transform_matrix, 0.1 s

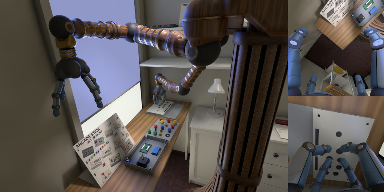R 628 -570 945, 0 1 -100, 80 -61 -1, 43, tips 0 -31 179, 31 0 179, 0 31 179, -31 0 179. L 526 485 1450, 0 0 -100, 0 -100 0, 195, tips 0 110 179, 110 0 179, 0 -110 179, -110 0 179. Base. Camera -27 914 1722, 45 -80 -39, -88 -47 -7
right matrix: 0.606 0.796 -0.002 0.628 0.796 -0.606 0.008 -0.570 0.005 -0.006 -1.000 0.945; gripper: 0.043; thumb: 0.000 -0.031 0.179; index: 0.031 0.000 0.179; middle: 0.000 0.031 0.179; ring: -0.031 0.000 0.179
left matrix: 1.000 -0.001 -0.001 0.526 -0.001 -1.000 0.001 0.485 -0.001 -0.001 -1.000 1.450; gripper: 0.195; thumb: 0.000 0.110 0.179; index: 0.110 0.000 0.179; middle: 0.000 -0.110 0.179; ring: -0.110 0.000 0.179
base: 0.000 0.000 0.000

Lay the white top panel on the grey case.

right matrix: 0.599 0.801 -0.004 0.628 0.801 -0.599 0.000 -0.607 -0.003 -0.003 -1.000 0.929
